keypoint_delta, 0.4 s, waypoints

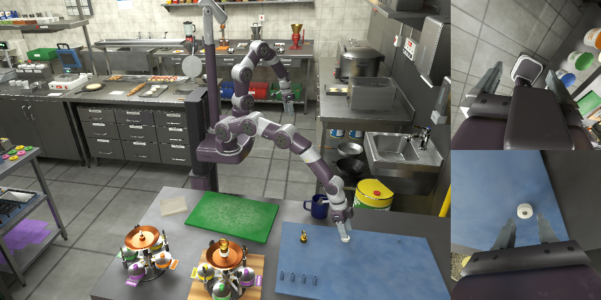R 461 987 995, 28 94 -20, 57 0 82, 45. L 364 807 1867, 16 98 -15, 10 -16 -98, 94. Base. Camera 1041, -2 50 87, 100 5 0

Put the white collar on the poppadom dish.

R504526498501500500501500500 L500500500500500499500500499 B500500500
